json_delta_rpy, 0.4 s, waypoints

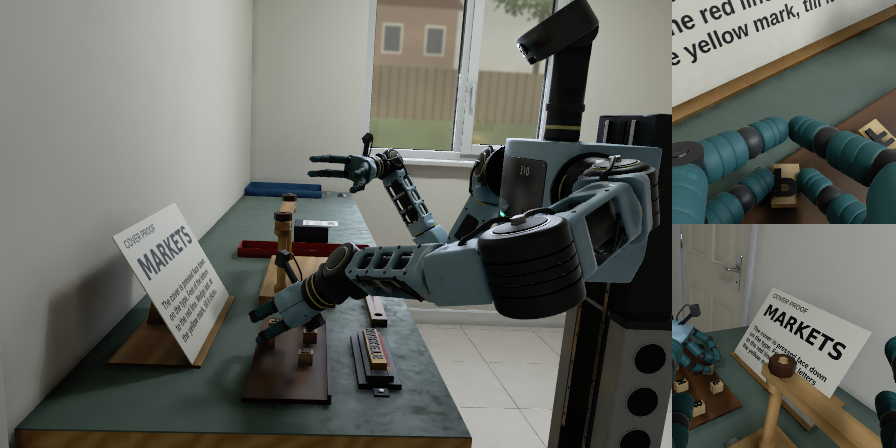R 453 -280 283, 67 74 -7, 74 -65 19, 112, tips 19 -66 131, 19 66 131, -19 66 131, -19 -66 131. L 579 83 47, 65 -44 -61, -56 -83 0, 0, tips 19 9 128, 19 -5 127, -19 -13 130, -19 16 130. Base. Camera 496 932 403, -4 -98 -19, -100 3 5

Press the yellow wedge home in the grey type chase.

{"right": {"position": {"x": 0.1, "y": 0.1, "z": 0.0}, "rotation": {"roll": 0.0, "pitch": -0.1, "yaw": 0.0}}, "left": {"position": {"x": -1.4, "y": 2.8, "z": 10.4}, "rotation": {"roll": 0.0, "pitch": 0.1, "yaw": 6.0}, "grip": 0.06, "thumb": {"thumb_x": 0.0, "thumb_y": 5.1, "thumb_z": 1.5}, "index": {"index_x": 0.0, "index_y": -6.3, "index_z": 2.2}, "middle": {"middle_x": 0.0, "middle_y": 3.3, "middle_z": -1.0}, "ring": {"ring_x": 0.0, "ring_y": -3.1, "ring_z": -1.1}}, "base": {"forward": -0.1, "left": -0.1, "turn_left": 0.0}}
